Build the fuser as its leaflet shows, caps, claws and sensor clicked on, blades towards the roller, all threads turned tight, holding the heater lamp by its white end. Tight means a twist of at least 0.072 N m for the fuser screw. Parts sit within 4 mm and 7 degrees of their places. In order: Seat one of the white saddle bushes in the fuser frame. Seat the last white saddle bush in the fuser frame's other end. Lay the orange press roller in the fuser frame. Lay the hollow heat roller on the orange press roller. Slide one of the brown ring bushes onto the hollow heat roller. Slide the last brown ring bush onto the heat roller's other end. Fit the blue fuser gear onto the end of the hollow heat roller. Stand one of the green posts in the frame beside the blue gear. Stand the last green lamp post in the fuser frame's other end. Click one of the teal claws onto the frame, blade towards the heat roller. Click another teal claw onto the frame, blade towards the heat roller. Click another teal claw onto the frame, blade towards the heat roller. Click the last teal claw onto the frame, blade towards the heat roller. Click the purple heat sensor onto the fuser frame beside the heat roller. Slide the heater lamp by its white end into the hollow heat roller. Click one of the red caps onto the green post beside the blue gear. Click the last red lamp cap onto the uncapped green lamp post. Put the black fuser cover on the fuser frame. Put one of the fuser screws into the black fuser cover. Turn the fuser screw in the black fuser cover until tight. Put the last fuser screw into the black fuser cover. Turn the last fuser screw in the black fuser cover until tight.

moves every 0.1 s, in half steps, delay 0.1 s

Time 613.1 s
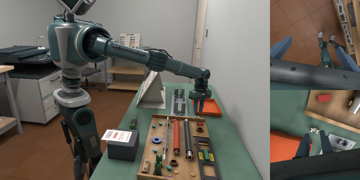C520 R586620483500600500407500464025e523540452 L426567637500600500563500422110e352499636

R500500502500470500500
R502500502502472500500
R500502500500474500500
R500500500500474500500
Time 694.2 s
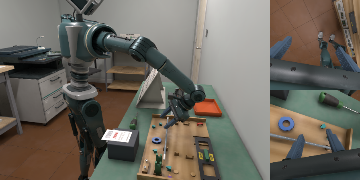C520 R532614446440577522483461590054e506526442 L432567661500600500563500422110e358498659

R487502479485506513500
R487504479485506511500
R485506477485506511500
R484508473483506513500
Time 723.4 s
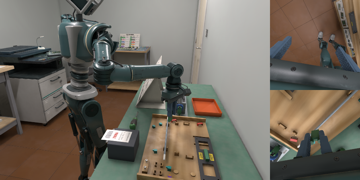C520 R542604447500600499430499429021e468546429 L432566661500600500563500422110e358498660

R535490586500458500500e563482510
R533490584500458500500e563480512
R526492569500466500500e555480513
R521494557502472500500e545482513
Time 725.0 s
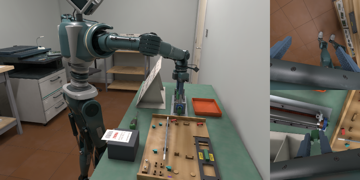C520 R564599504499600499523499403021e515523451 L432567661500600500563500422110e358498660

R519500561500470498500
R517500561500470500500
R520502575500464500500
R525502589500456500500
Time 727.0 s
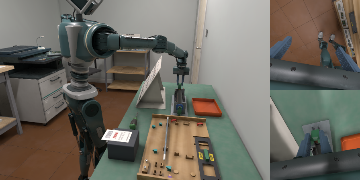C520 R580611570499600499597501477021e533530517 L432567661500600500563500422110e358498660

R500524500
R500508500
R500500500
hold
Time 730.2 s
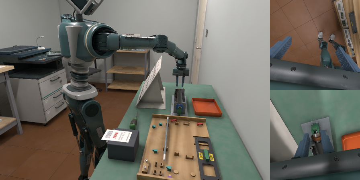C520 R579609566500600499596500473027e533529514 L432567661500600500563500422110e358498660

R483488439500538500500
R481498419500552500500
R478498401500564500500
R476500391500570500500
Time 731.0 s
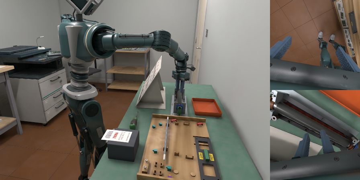C520 R570606528500600500544500410027e530521476 L432567661500600500563500422110e358498659

R466500392498572500500
R462500394500570500500
R458500398500568500500
R459500410498560500500
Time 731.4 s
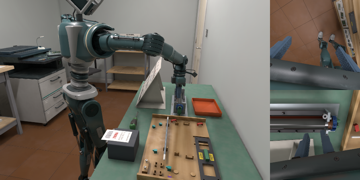C520 R562606506500600500494500400027e518523455 L432567661500600500563500422110e358498660

R462502422498552500500
R458514424500552500500
R447524419500558502500
R437532411500562502500
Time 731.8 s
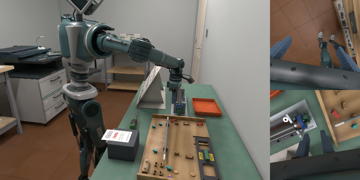C520 R553608488500600500455500411027e504527441 L432567661500600500563500422110e358498659

R431536408498564500500
R431538416498560500500e410514459
R436536430500552500500e418514469
R451530449500538500500e439508479
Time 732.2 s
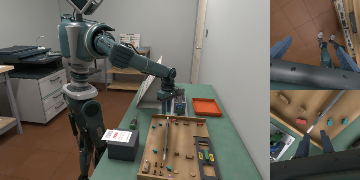C520 R539616470500600499421499439027e486530431 L432566661500600500563500422110e358498660

R464522462498528500500
R481516481
R494514492500506500500
R500508498
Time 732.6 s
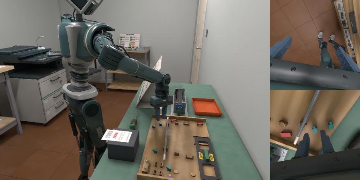C520 R532620464500600499412499453027e476531428 L431567661500600500563500422110e358498660

hold
hold
R500514502500500500500
R500528502500502500500
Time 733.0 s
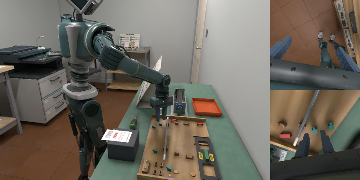C520 R532621463500600499411499454027e476531428 L432567661500600500563500422110e358498660

R500534500500504500500
R500528500e529488508
R500516500
R500506500
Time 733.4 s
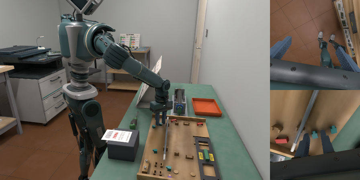C520 R532627464500600499410499455027e481530429 L432567661500600500563500422110e358498660

hold
R500500500500500500473
hold
hold
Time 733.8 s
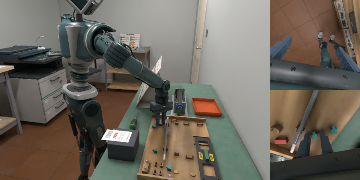C520 R532628464500600499410499456020e482529429 L432567661500600500563500422110e358498660

hold
hold
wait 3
R500490500
R500478500
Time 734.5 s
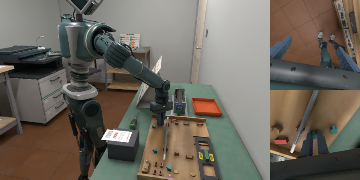C520 R532628464500600499410499456012e482529429 L432567661500600500563500422110e358498660

R502464502500498500500
R507456510500496500500
R524458533500490500500
R545466556500484502500
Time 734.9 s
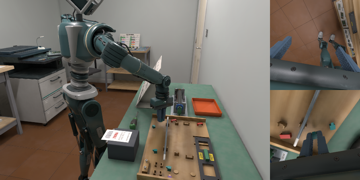C520 R533621464500600499411500454012e479529428 L432567661500600500563500422110e358498660

R567466578500476502500e582504533
R577460590500472500500e591502543
R577458594500470498500
R573460592500470498500
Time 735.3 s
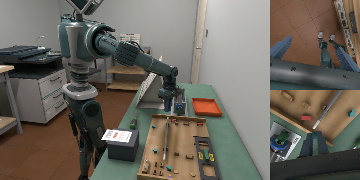C520 R545613479499600499419499441012e494529434 L432567661500600500563500422110e358498659

R563468583500474500500
R550476573500478500500
R542490576502478500500
R539498588502476500500
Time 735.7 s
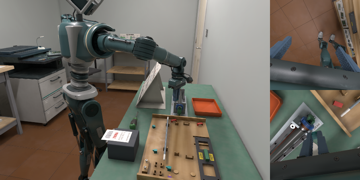C520 R559606497499600499432499427012e510526446 L432567661500600500563500422110e358498660

R536504606500470500500e569486586
R529506623500466500500e568486600
R521506631500464498500
R511508630500464498500
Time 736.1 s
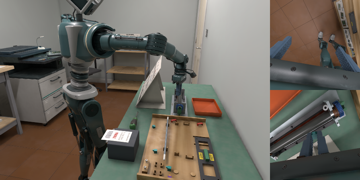C520 R566606519499600499449499414012e524523464 L432566661500600500563500422110e358498660

R507506622502466500500
R504506610502470500500
R505512582502478500500
R503518552500486500500
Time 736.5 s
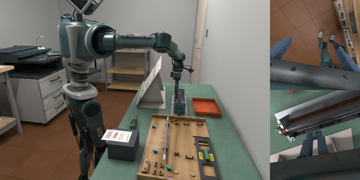C520 R568608545499600499471499404012e532524485 L432567661500600500563500422110e358498660

R501528524
R500534508502498498500
R502524500
hold
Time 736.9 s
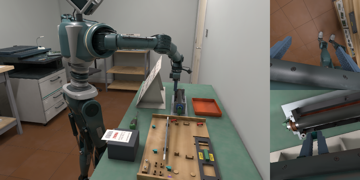C520 R569613552499600500478500403012e534528493 L432567661500600500563500422110e358498660

R500500500
hold
R500502498
R500508498498500502500
R500514498
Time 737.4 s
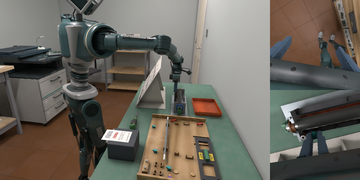C520 R569614552500600500478500403012e534528493 L432567661500600500563500422110e358498660

R500516500
R500514500
R500512500
R498510500
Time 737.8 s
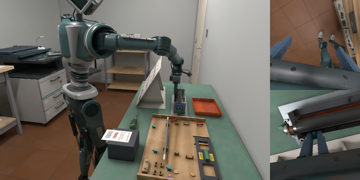C520 R569617551499600499478499402012e534530494 L432567661500600500563500422110e358498660

R498506500
hold
hold
R498510500
R498516500
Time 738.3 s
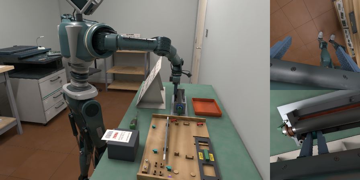C520 R569618551500600499478499403012e534530495 L432567661500600500563500422110e358498660

R498516500
hold
R498510500
R498504500
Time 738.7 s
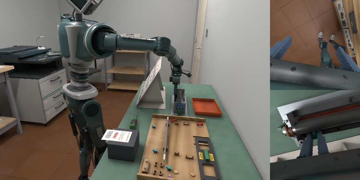C520 R569619551500600499478499403012e534530495 L431567661500600500563500422110e358498660

R498498500
R498494500
hold
hold
R498494500500500500510
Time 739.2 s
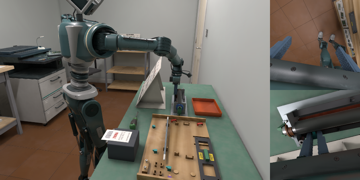C520 R569619551499600499478499402012e534530494 L432567661500600500563500422110e358498660

R498494500500500500509
hold
hold
hold
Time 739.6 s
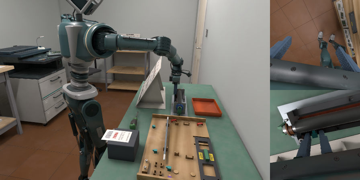C520 R569618551500600499478499402021e534530494 L431566661500600500563500422110e358498660

hold
hold
R500478500e500482498
R500456498500500500506
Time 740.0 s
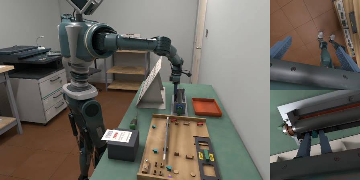C520 R569618551499600499478499402021e534530494 L432567661500600500563500422110e358498660

R502450494500502500500
R501460484500504502500
R506474460500510500500
R506484436500514500500
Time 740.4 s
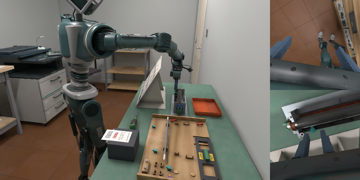C520 R569608549499600500476499403027e533525491 L432567661500600500563500422110e358498660

R504492424500518500500
R502494422500518500500
R491498408498522500500
R480500393498526500500
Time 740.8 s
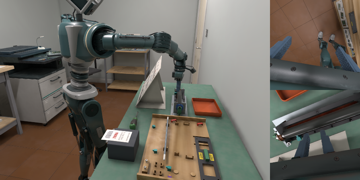C520 R570606533500600500464500407027e530523478 L432567661500600500563500422110e358498660

R465500384500528500500
R455500384500530500500
R446502387500530500500
R438502391500528500500
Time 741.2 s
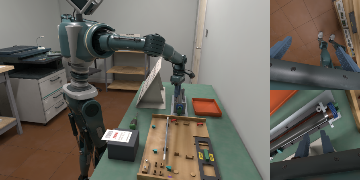C520 R562606509500600499445499417027e520524457 L432567661500600500563500422110e358498660

R432510398500528500500
R428518402498526502500e406518427
R424526404498526502500e400520434
R423528408500526500500e395516442
